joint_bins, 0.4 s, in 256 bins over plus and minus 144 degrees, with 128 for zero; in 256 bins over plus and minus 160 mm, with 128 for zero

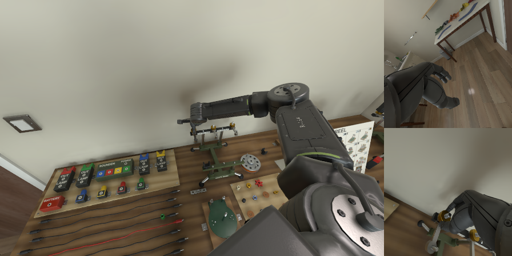R joints 92 53 -116 93 49 -57 87, 591 -326 1022, -1 0 -100, 89 -46 -1, 12, tips 12 22 104, 12 56 105, 6 37 55, -8 34 49, -18 33 44. L joints 108 71 -127 61 67 -74 91, 469 685 1109, -1 0 -100, 8 -100 0, 44, tips 12 -11 105, 20 -67 105, 6 -68 105, -8 -34 55, -18 -33 50. Torso joints 869. Base. Head -30 43. Camera 125 -41 1544, 63 -37 -68, -51 -86 0

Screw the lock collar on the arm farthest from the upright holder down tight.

129 123 126 125 133 120 140 0 128 128 128 128 128 128 128 129 127 128 128 128 128 129 128 129 128 128 129 128 128 128 140 128 128 128 128 128 128 128 128 128 128 128 128 128 128 128 127 128 128 128 128 128
